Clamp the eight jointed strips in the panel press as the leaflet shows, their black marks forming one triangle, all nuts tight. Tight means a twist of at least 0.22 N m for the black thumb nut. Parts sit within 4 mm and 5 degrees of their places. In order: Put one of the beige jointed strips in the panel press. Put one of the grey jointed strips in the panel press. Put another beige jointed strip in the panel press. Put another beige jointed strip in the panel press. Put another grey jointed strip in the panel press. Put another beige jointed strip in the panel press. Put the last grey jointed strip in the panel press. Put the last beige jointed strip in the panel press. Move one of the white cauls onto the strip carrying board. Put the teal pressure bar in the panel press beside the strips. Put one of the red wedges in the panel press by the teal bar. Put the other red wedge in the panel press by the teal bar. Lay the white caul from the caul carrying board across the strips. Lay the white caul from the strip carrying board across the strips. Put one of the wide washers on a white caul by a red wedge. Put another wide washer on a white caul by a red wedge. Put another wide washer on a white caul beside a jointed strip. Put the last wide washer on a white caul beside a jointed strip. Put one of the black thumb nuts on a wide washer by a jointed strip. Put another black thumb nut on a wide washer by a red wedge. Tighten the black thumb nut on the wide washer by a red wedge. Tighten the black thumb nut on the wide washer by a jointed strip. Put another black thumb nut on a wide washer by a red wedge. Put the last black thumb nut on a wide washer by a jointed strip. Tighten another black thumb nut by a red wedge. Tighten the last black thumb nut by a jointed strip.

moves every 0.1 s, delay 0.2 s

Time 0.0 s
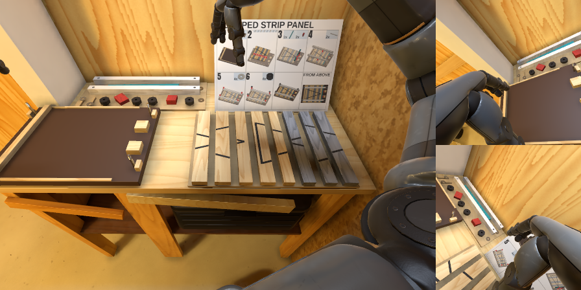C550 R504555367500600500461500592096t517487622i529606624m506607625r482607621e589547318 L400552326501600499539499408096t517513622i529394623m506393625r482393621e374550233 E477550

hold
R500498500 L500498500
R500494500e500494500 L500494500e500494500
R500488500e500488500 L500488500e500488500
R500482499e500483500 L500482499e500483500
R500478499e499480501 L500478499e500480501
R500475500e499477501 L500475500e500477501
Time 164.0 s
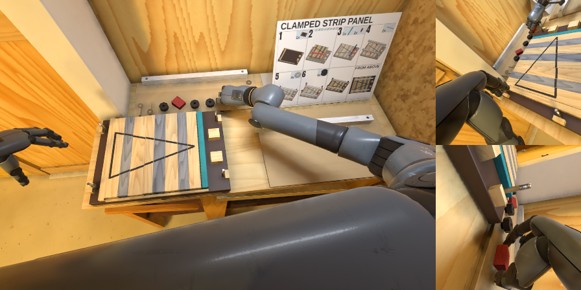C564 R508663382491576564401484505026t517517624i526574625m506544575r487540566e591597289 L388623299500600500456500410096t517513622i529394623m506393625r482393621e395592194 E488563

Ri500497500
Rt501504499i500495499
Rt501511497i499488496m500500497r500500498
R500497500r500500497
R500484500t501508498i499492498m500500497
R500469499497502501500m500500497r500500497
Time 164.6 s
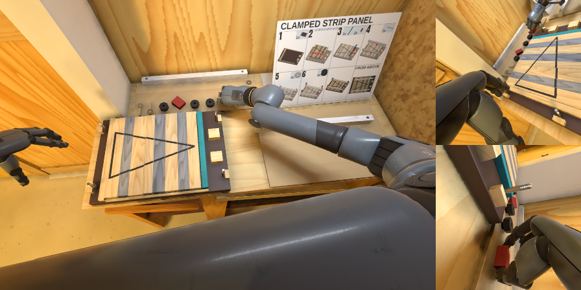C564 R508663381491576564401484505019t516521624i526570625m506544575r487540566e591597289 L388623299500600500456500410096t517513622i529394623m506393625r482393621e395592194 E488563

R498460497490505502500t502509499m500500497r500500497
R496460493482509502500m500500497e508485509
R494470492476511503500i499491498m500500497r500500497e501488511
R493482491474512503500t502511498i499489497m500500497e496491513
R494487491473513503500t503513497i499487496m500500497r500501497
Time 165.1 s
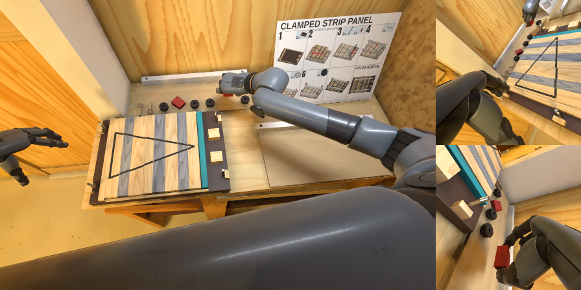C564 R507648380494585553402484515018t516522623i525569625m506544569r487540561e595592291 L388623299500600500456500410096t517513622i529394623m506393625r482393621e395592194 E488563

R494488491473513504500t503515497i499485496m500500497
R495488491474513504500t503517496i499484495m500500497r500501498
R495490490475513504500t503515497i499486496m500501498r500501499
R494492487476515506500t503517496i499484495r500501499
R494493485478518507500t502511498i499489497m500501499r500501499
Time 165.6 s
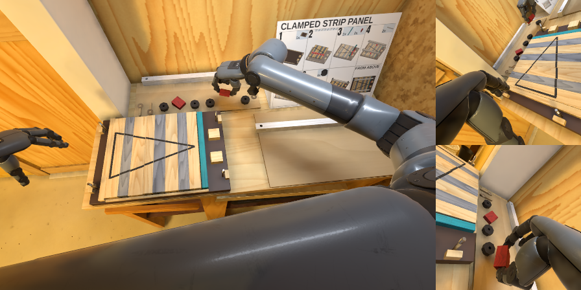C564 R505641373495600507410493544018t516522623i525568625m506544565r487541558e592588298 L388623299500600500456500410096t517513622i529394623m506393625r482393621e395592194 E488563

R494497482481520508500t502509498i499491498r500501499
R494498480484522510500t502508498i499492498
R493500478485523511500t503510498i499490498
R493501477487524511500t503513498i499488497
R493503476488524511500t503515497i499486496
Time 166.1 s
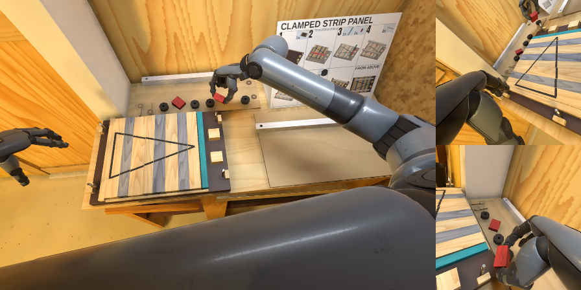C564 R501638363477593473431504572019t516522623i525568625m506545563r486543556e593591295 L388623299500600500456500410096t517513622i529394623m506393625r482393621e395592194 E488563

R492505475489525511500t503516496i499484495
R491507475491525512500t503518496i499482495
R492510473493525512500t503519495i499482494
R492512473494526513500t503519496
R492515474496525512500
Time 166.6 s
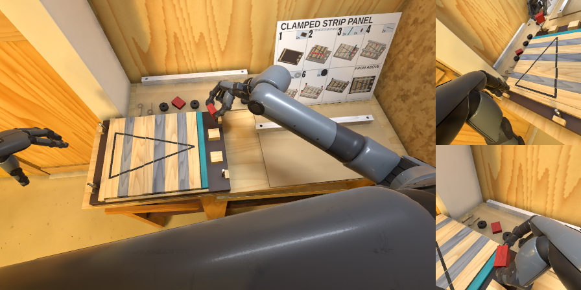C564 R495639350445579472469512594018t516522623i525568625m506545563r486543556e594602276 L388623299500600500456500410096t517513622i529394623m506393625r482393621e395592194 E488563

R493522480497518509500
R495526488498511505500
R497519495499505502500t504516497i499485496
R499508499t503510498i499491497
Rt503508498i500493498
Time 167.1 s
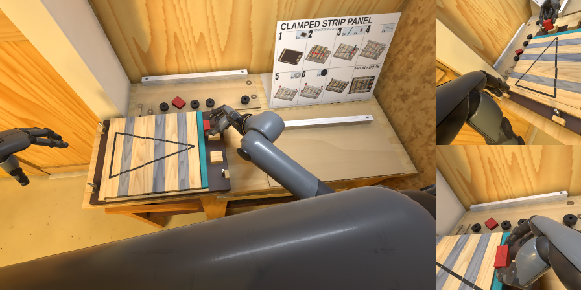C564 R491648340424565492504517599018t516522623i525568625m506545563r486543556e583615249 L388623299500600500456500410096t517513622i529394623m506393625r482393621e395592195 E488563

Rt502508499
hold
R500501500499500500500
R500504502
R500506503499499500500
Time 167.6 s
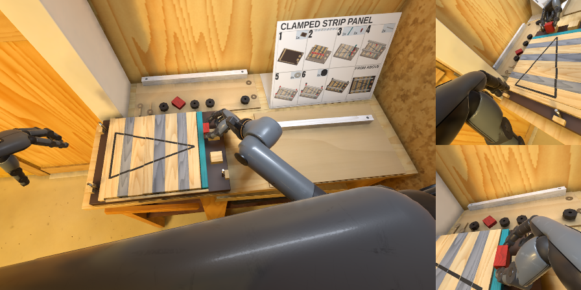C564 R491650339424565493505517598019t517522623i526569625m506545563r486543556e582615247 L388623299500600500456500410096t517513622i529394623m506393625r482393621e395592194 E488563

R500506501499499500500
R500506500
R500506500
R500505500
R500505500
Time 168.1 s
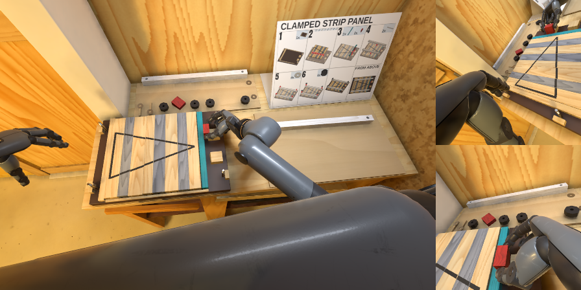C564 R491652340424565491504519598019t517522624i526569625m506545563r486543556e582615248 L388623299500600500456500410096t517513622i529394623m506393625r482393621e395592194 E488563

R500506500
R500506500
hold
hold
Rt501507499i499494499
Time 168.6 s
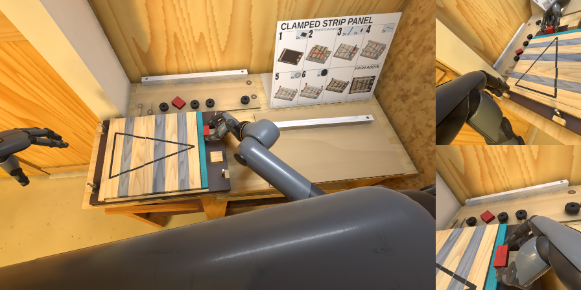C564 R491655340424565491504518598019t517522624i526569625m506545563r486543556e581615248 L388623299500600500456500410096t517513622i529394623m506393625r482393621e395592194 E488563

Rt501503500i500498500
Rt500499500i500501500
Rt500499500i500501500
Rt500498500i500502500
Rt500498500i500502500
Rt500495500i500505500m500500501r500500501
Ri500506500m500499505r500499505
Rm500498507r500497506
